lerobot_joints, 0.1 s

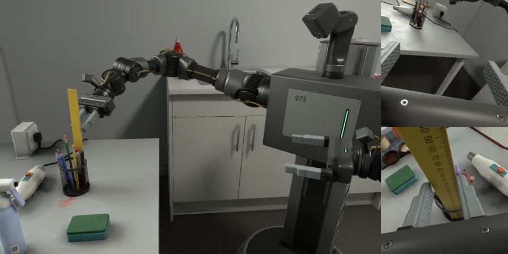R joints -36 104 37 91 -27 12 97, 631 -562 202, 84 25 -49, 28 -96 -1, 33. L joints 55 41 -39 140 -41 -10 -76, 420 28 226, 24 -97 -7, -95 -25 21, 110. Torso joints 527. Camera 1045 213 528, -72 -58 -37, -63 77 2
{"right_j1.pos": -36.0, "right_j2.pos": 103.8, "right_j3.pos": 36.5, "right_j4.pos": 90.9, "right_j5.pos": -27.2, "right_j6.pos": 11.7, "right_j7.pos": 96.7, "right_grip.pos": 30, "left_j1.pos": 54.6, "left_j2.pos": 40.7, "left_j3.pos": -38.7, "left_j4.pos": 140.1, "left_j5.pos": -40.8, "left_j6.pos": -10.5, "left_j7.pos": -75.9, "left_grip.pos": 100, "t1.pos": 526.5}

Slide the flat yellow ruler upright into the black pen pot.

{"right_j1.pos": -36.2, "right_j2.pos": 103.5, "right_j3.pos": 36.4, "right_j4.pos": 91.1, "right_j5.pos": -27.0, "right_j6.pos": 11.6, "right_j7.pos": 96.6, "right_grip.pos": 0, "left_j1.pos": 54.6, "left_j2.pos": 40.7, "left_j3.pos": -38.7, "left_j4.pos": 140.1, "left_j5.pos": -40.8, "left_j6.pos": -10.5, "left_j7.pos": -75.9, "left_grip.pos": 100, "t1.pos": 526.5}
